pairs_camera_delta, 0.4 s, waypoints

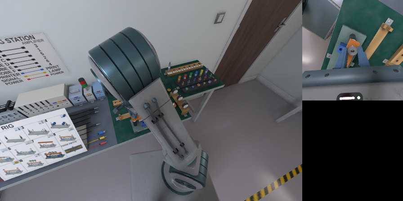R -108 91 729, 0 62 78, -78 -49 38, 23. Base. Head -9 52. Camera 772, 0 -62 -78

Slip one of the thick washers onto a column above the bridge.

position x=+0 y=+6 z=+8 rotation rx=-0.1 ry=+0.0 rz=+0.1 grip=-23 | base forward=+0 left=+0 turn_left=+0.0 | head pan=+0.1 tilt=+0.0
